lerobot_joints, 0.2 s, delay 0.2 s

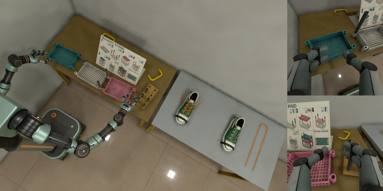R joints -3 51 73 128 -18 10, 598 -565 178, 95 8 -31, 8 -100 0, 34, tips 0 -26 145, 12 25 147, -12 26 147. L joints -9 1 125 17 -68 72, 519 180 192, 72 -26 -64, -34 -94 0, 34, tips 0 26 145, 12 -25 146, -12 -25 147. Torso joints 722. Base. Camera 223 -735 1607, 29 6 -96, 50 -86 9
{"right_j1.pos": -3.5, "right_j2.pos": 51.0, "right_j3.pos": 72.7, "right_j4.pos": 127.8, "right_j5.pos": -18.2, "right_j6.pos": 10.1, "right_grip.pos": 27, "right_thumb_x.pos": 0.0, "right_thumb_y.pos": -25.7, "right_thumb_z.pos": 145.3, "right_index_x.pos": 11.5, "right_index_y.pos": 25.4, "right_index_z.pos": 146.8, "right_middle_x.pos": -11.5, "right_middle_y.pos": 25.6, "right_middle_z.pos": 147.1, "left_j1.pos": -8.5, "left_j2.pos": 1.4, "left_j3.pos": 124.8, "left_j4.pos": 16.9, "left_j5.pos": -68.4, "left_j6.pos": 71.8, "left_grip.pos": 27, "left_thumb_x.pos": 0.0, "left_thumb_y.pos": 25.8, "left_thumb_z.pos": 145.5, "left_index_x.pos": 11.5, "left_index_y.pos": -25.0, "left_index_z.pos": 146.5, "left_middle_x.pos": -11.5, "left_middle_y.pos": -24.6, "left_middle_z.pos": 146.6, "t1.pos": 721.5, "forward.pos": 0.0, "left.pos": 0.0, "turn_left.pos": 0.0}

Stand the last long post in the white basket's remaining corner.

{"right_j1.pos": 0.5, "right_j2.pos": 50.8, "right_j3.pos": 62.5, "right_j4.pos": 136.6, "right_j5.pos": -21.3, "right_j6.pos": 0.6, "right_grip.pos": 27, "right_thumb_x.pos": 0.0, "right_thumb_y.pos": -25.8, "right_thumb_z.pos": 145.3, "right_index_x.pos": 11.5, "right_index_y.pos": 25.5, "right_index_z.pos": 146.7, "right_middle_x.pos": -11.5, "right_middle_y.pos": 25.7, "right_middle_z.pos": 147.0, "left_j1.pos": -8.5, "left_j2.pos": 1.5, "left_j3.pos": 124.8, "left_j4.pos": 16.9, "left_j5.pos": -68.3, "left_j6.pos": 71.9, "left_grip.pos": 26, "left_thumb_x.pos": 0.0, "left_thumb_y.pos": 25.9, "left_thumb_z.pos": 145.5, "left_index_x.pos": 11.5, "left_index_y.pos": -24.6, "left_index_z.pos": 146.4, "left_middle_x.pos": -11.5, "left_middle_y.pos": -24.7, "left_middle_z.pos": 146.5, "t1.pos": 721.5, "forward.pos": 0.0, "left.pos": 0.0, "turn_left.pos": 0.0}
